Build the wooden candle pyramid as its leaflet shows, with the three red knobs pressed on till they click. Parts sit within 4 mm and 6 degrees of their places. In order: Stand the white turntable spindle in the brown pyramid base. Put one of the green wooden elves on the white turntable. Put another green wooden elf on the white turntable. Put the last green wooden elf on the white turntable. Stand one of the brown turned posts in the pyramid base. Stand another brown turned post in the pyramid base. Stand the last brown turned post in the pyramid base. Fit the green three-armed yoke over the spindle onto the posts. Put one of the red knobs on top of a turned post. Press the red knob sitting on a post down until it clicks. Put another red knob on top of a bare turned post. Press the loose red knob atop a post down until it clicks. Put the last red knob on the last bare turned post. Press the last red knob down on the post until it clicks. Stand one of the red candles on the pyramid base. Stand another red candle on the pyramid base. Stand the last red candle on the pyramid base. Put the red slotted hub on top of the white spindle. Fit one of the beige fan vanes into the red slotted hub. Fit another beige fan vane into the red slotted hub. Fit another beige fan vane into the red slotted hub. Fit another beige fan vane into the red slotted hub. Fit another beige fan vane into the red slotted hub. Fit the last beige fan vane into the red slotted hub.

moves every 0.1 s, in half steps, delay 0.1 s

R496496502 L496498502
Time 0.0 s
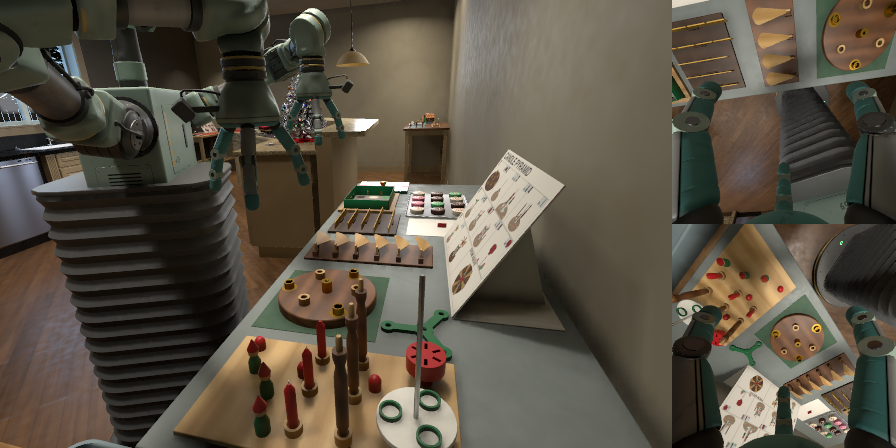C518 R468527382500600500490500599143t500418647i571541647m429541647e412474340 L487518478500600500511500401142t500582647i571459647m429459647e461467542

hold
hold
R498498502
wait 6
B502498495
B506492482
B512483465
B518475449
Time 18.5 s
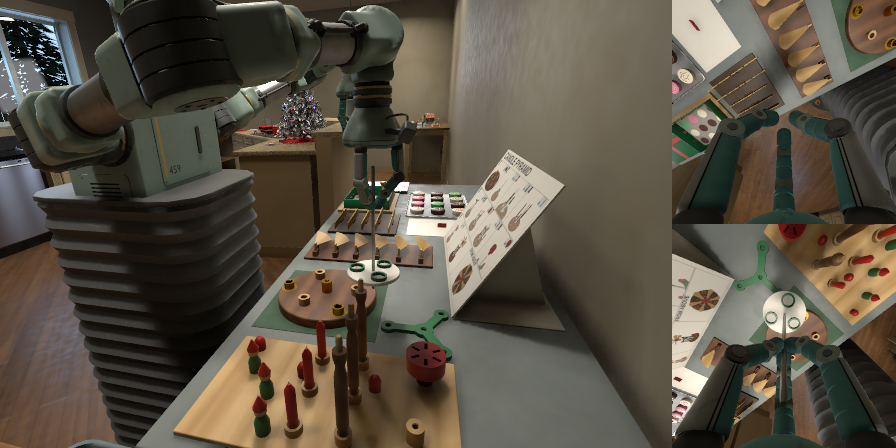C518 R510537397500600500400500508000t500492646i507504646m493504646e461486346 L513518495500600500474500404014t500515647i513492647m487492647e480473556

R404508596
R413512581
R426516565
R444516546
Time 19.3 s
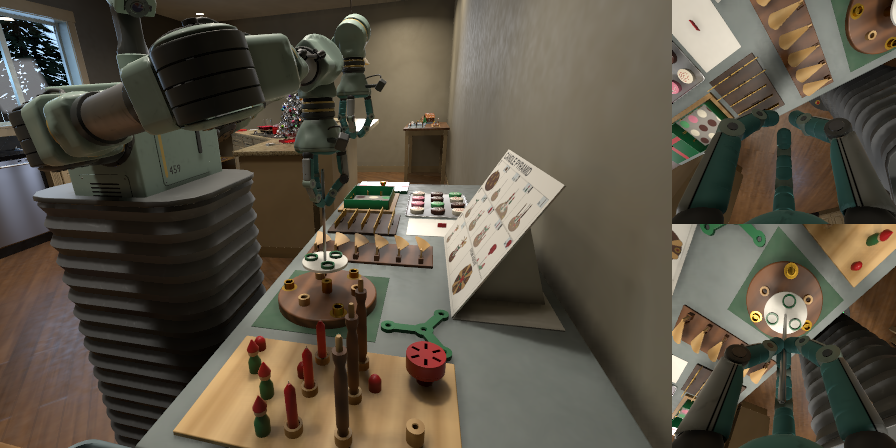C518 R492542415500600500400500508000t500492646i507504646m493504646e465491350 L513518495500600500474500403014t500515647i513492647m487492647e480473556

hold
hold
hold
hold
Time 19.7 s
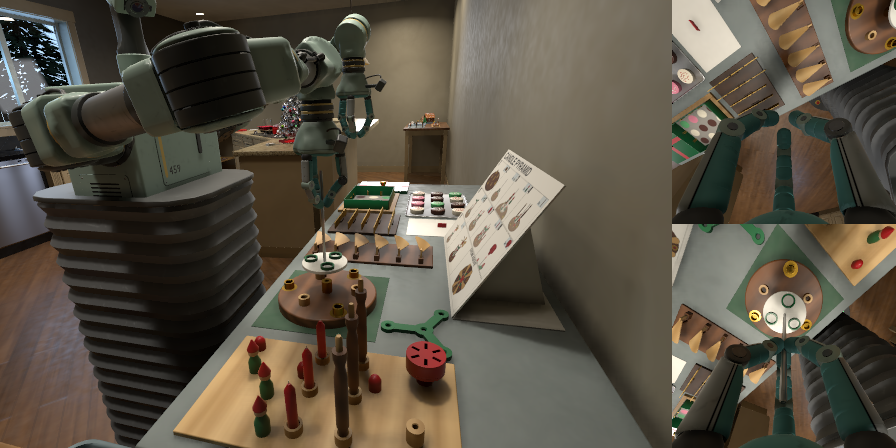C518 R491542415500600500400500508000t500492646i507504646m493504646e465491350 L513518495500600500474500404014t500515647i513492647m487492647e480473556

hold
hold
hold
hold
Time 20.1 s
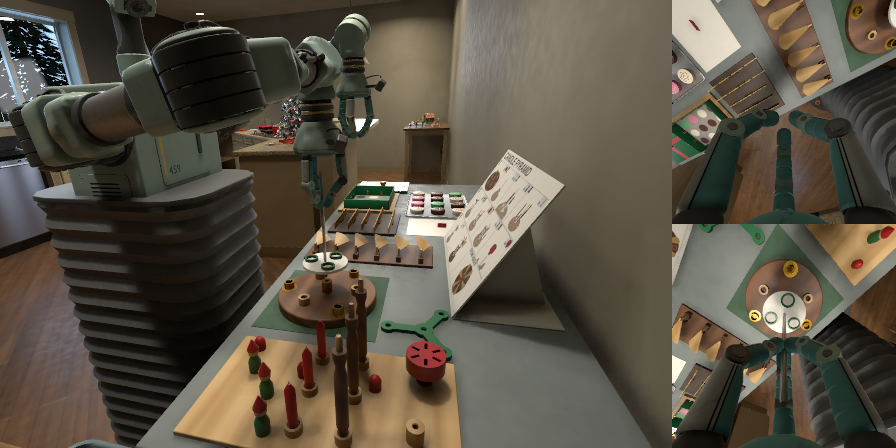C518 R491542415500600500400500508000t500492646i507504646m493504646e465491350 L513518495500600500474500404014t500515647i513492647m487492647e480473556

Rt500511494i488492492m513493492
R498496496
hold
hold
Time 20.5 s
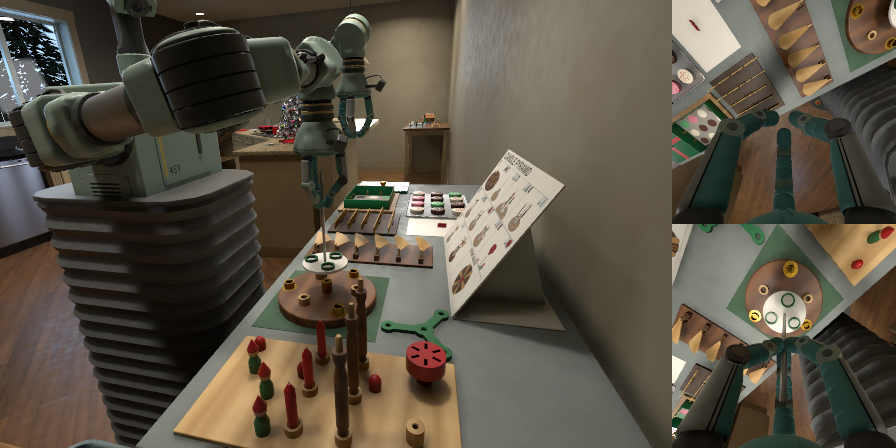C518 R491542415500600500400500508000t500492646i507504646m493504646e465491350 L513518495500600500474500403014t500515647i513492647m487492647e480473556

hold
hold
R498500500500498498500
R498504500500494498500
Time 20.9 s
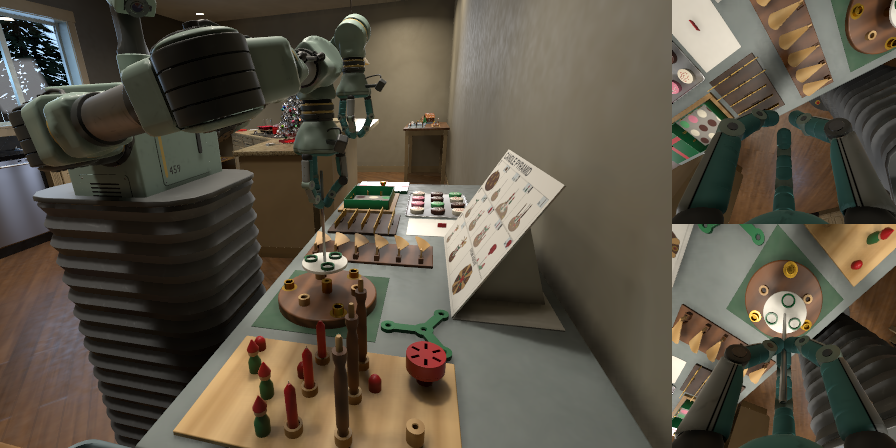C518 R492542414500600500400500508000t500492646i507504646m493504646e465491350 L513518495500600500474500404014t500515647i513492647m487492647e480473556

R498508500500492498500
R498512500500492500500
R498512500
R498512500
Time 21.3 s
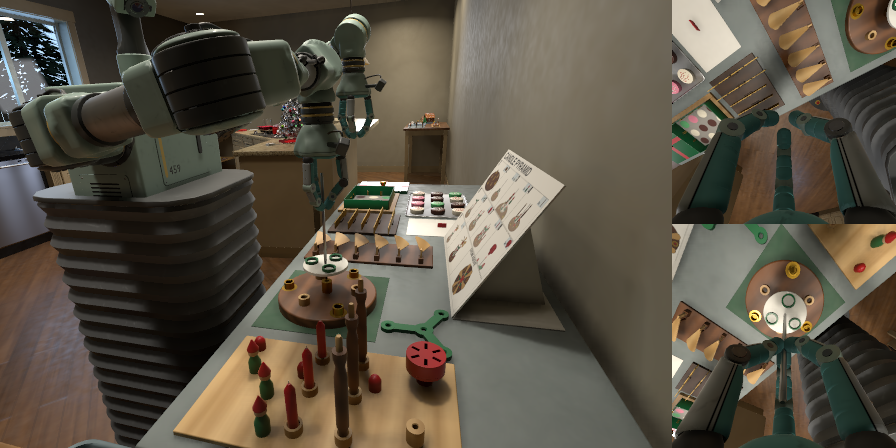C518 R492544415500600500400500504000t500492646i507504646m493504646e465492350 L513518495500600500474500403014t500515647i513492647m487492647e480473556

R498512500500498500500
R496512498
R496512498
R496512498
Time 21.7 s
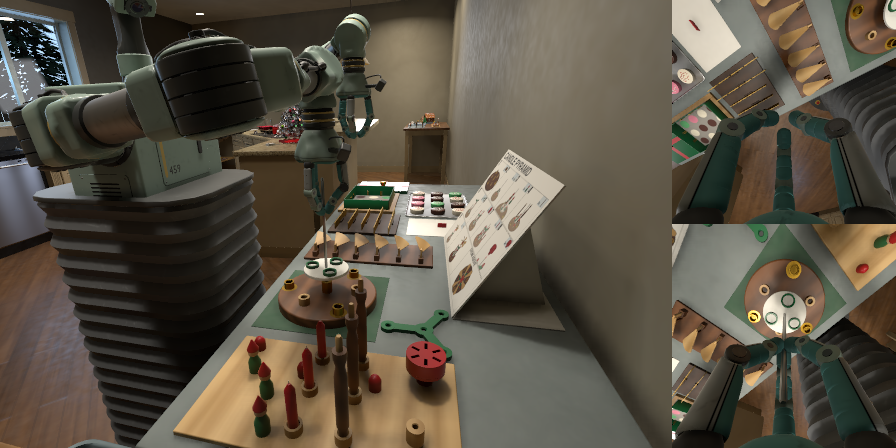C518 R492546415500600500400500503000t500492646i507504646m493504646e466493350 L513518495500600500474500403014t500515647i513492647m487492647e480473556

R496512498
R496512498
R496510498
R496510498
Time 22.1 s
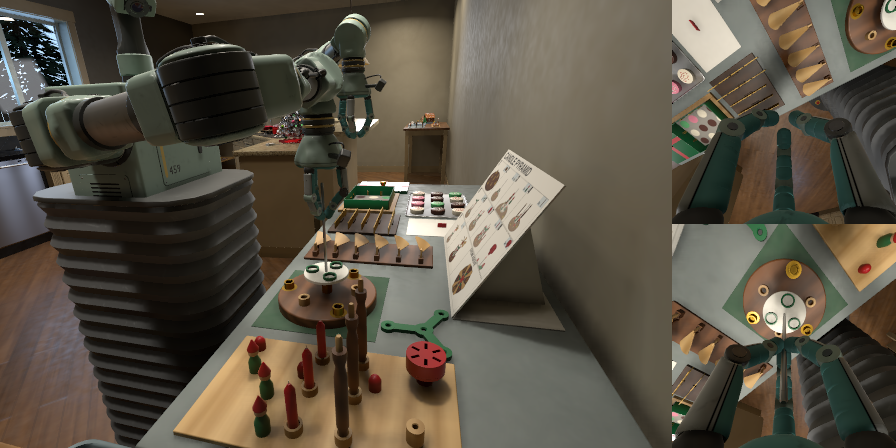C518 R492549415500600500400500503000t500492646i507504646m493504646e466495350 L513518495500600500474500404014t500515647i513492647m487492647e480473556

R496510498
R496512498
R496510498
hold
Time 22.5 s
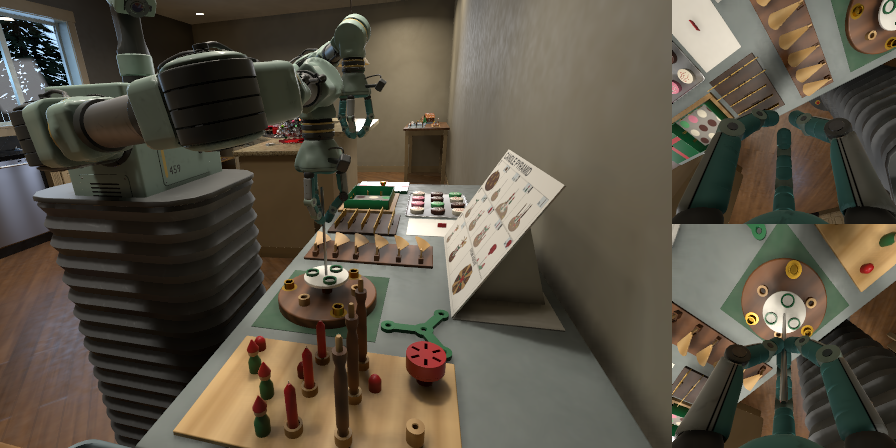C518 R491551415500600500400500503000t500492646i507504646m493504646e466496349 L513518495500600500474500404014t500515647i513492647m487492647e480473556

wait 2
Rt500506497i494496496m507496496
R498498498t500499500i499500500m501500500
R498496498t500498500i501501500m499501500
Rt500497500i502501500m498501500
Rt500497500i503502500m497502500
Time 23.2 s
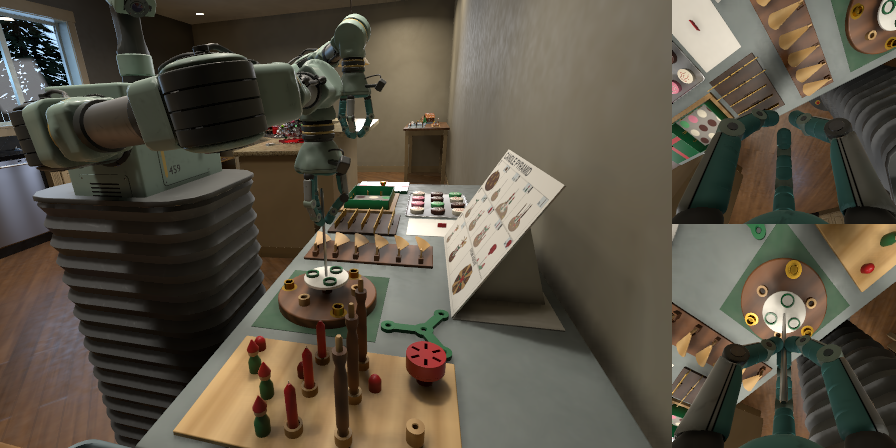C518 R491551415500600500400500503005t500490647i509505647m491505647e466496349 L513518495500600500474500403014t500515647i513492647m487492647e480473556

R496490500t500492500i507504500m493504500
R496474500t500489500i509506500m490506500
R496450500t500491500
R498418498i505503500m495503500
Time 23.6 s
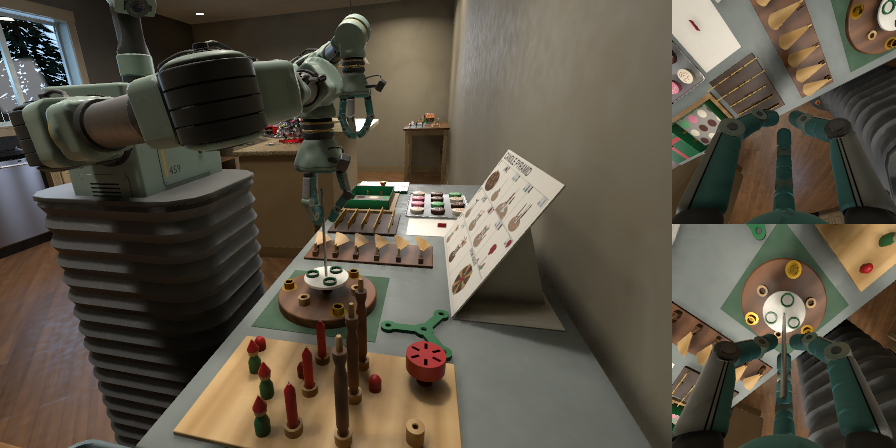C518 R491548415500600500400500503024t500480647i517510646m483510647e466495350 L513518495500600500474500404014t500515647i513492647m487492647e480473556

R494396494
R483406473502498498500
R468436445506494498500
R453490416510490498500
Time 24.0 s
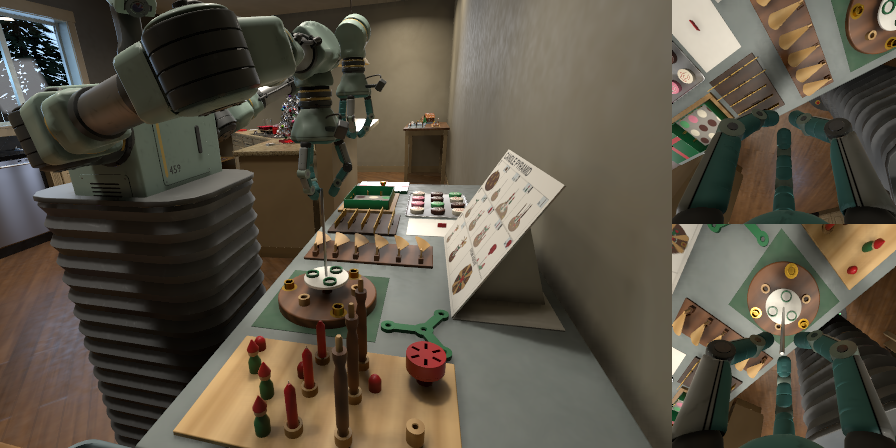C518 R490534412501600501400501502028t500478647i519511647m481511647e462485347 L513518495500600500474499404014t500515647i513492647m487492647e480473556

R444538396516486495500
R438570388518482495500
R438584388518480493500
R438588390518480493500
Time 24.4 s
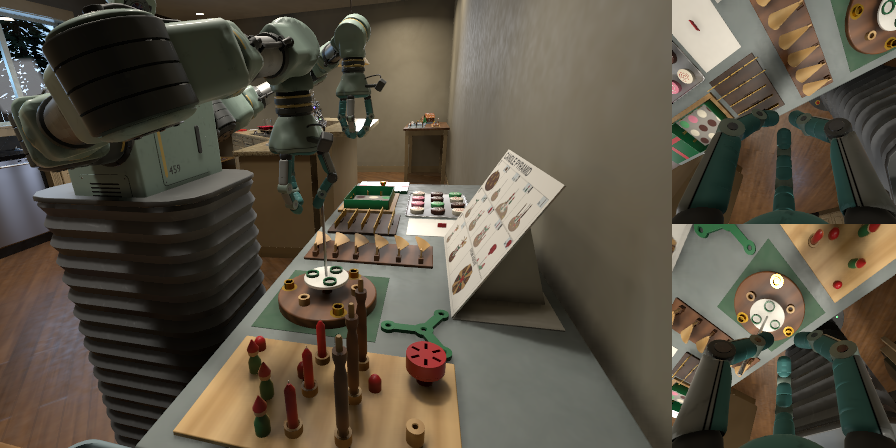C518 R482542396503599510400504494028t500478647i519511647m481511647e448494328 L513518495500600500474500404014t500515647i513492647m487492647e480473556

R438590392518480491500
R438590390518480491500
R438590390518480491500
R438588392518482491500
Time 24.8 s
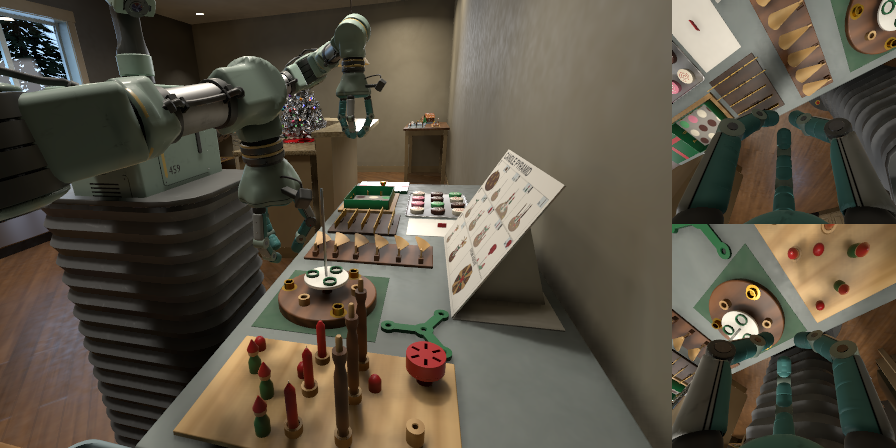C518 R473556379506598520402509484028t500478647i519511647m481511647e426506313 L513518495500600500474500403014t500515647i513492647m487492647e480473556

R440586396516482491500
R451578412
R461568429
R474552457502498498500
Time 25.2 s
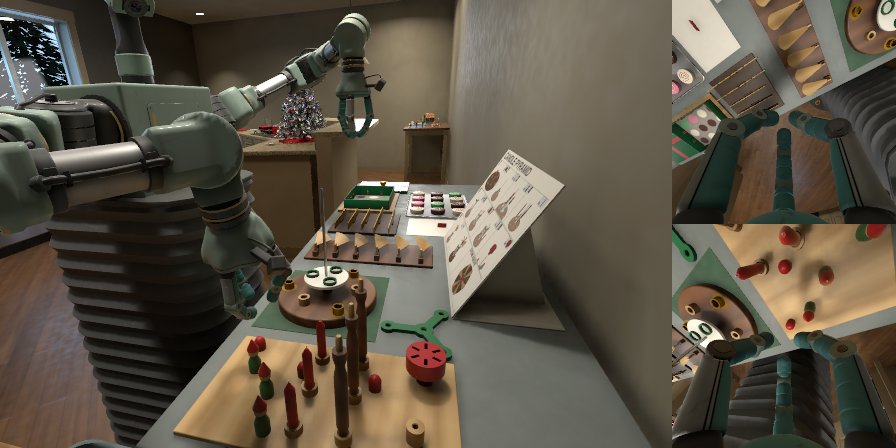C518 R465569364508596527404514477028t500478647i519511647m481511647e404512306 L513517494500600500474500403014t500515647i513492647m487492647e480473556

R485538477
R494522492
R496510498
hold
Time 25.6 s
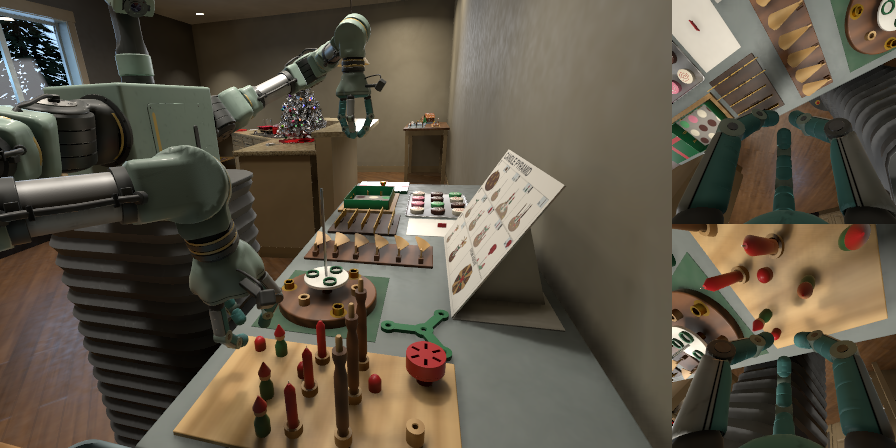C518 R463575361508596528404515477028t500478647i519511647m481511647e400514305 L513518495500600500474500403014t500515647i513492647m487492647e480473556

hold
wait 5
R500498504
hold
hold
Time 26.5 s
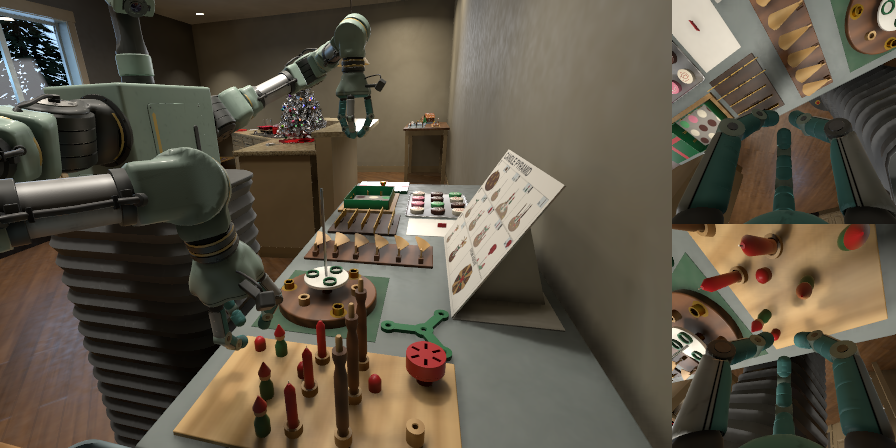C518 R463575362508596528404515477028t500478647i519511647m481511647e401514305 L513518495500600500474500404014t500515647i513492647m487492647e480473556

hold
hold
R510486512494502506500
R521478523489504516500
R537476537473510535500
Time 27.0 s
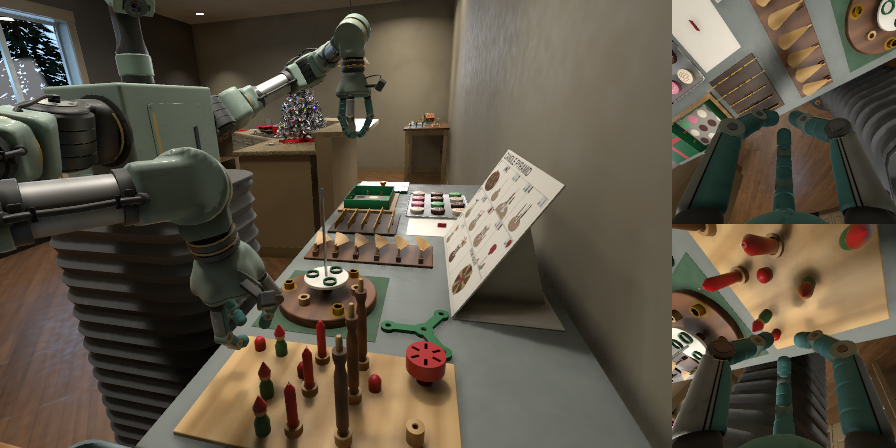C518 R464574362507596527403513477028t500478647i519511647m481511647e404514306 L513517495500600500474500403014t500515647i513492647m487492647e480473556

R546480546460518554500
R550488550452520558500
R546494548452518552500
R531504537465512535500
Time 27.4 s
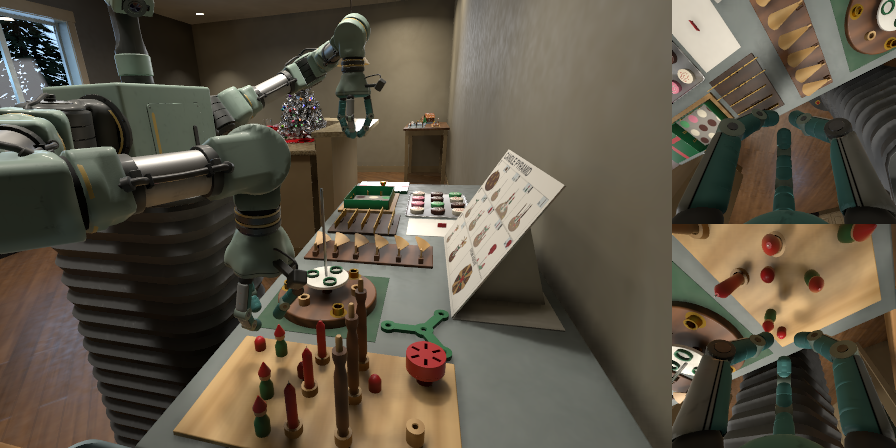C518 R470572368483598508402484486028t500478647i519511647m481511647e433510316 L513518495500600500474500403014t500515647i513492647m487492647e480473556

R517512521
R502514508
hold
L496496498
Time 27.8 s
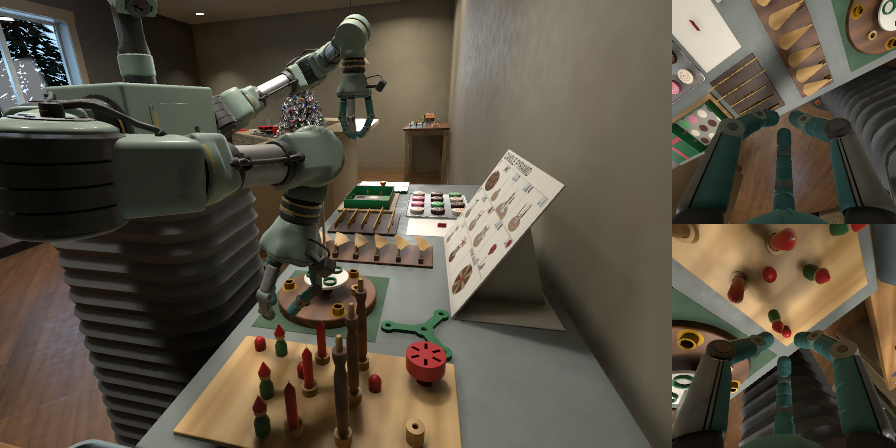C518 R473574372471596497405471492028t500478647i519511647m481511647e442510322 L513518495500600500474500404014t500515647i513492647m487492647e480473556

hold
hold
hold
hold
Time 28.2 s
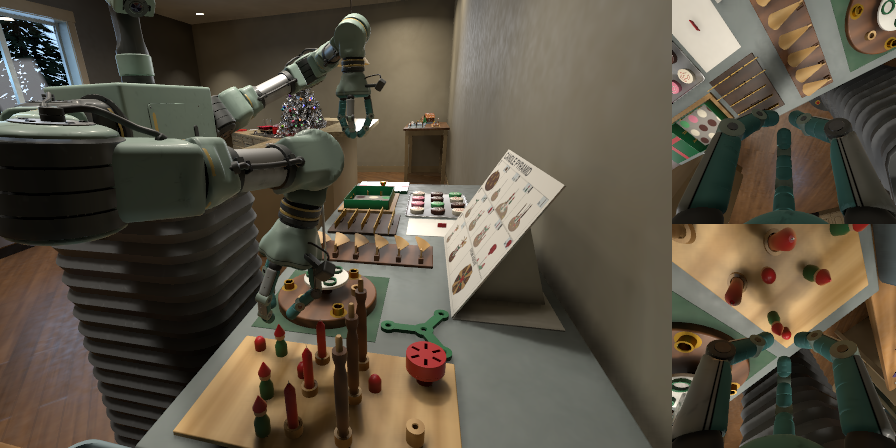C518 R473574371472596498404472492028t500478647i519511647m481511647e442510322 L513518495500600500474500403014t500515647i513492647m487492647e480473556

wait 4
R498498498
hold
hold
hold
R498516498
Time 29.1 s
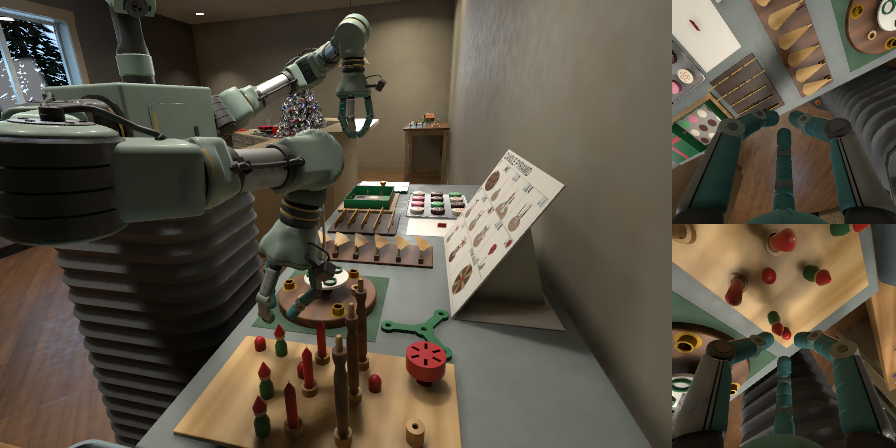C518 R473574371472596498404472492028t500478647i519511647m481511647e441510322 L513518495500600500474500403014t500515647i513492647m487492647e480473556

R496538498
R496562498
R496576498
R498572500
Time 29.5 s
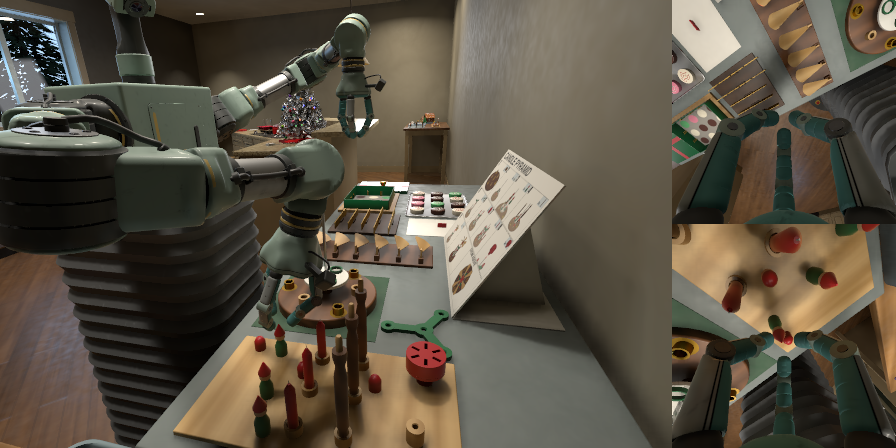C518 R473580371472596498404472492028t500478647i519511647m481511647e441514322 L513518495500600500474500404014t500515647i513492647m487492647e480473556

R498560500
R498538500
hold
R498506500
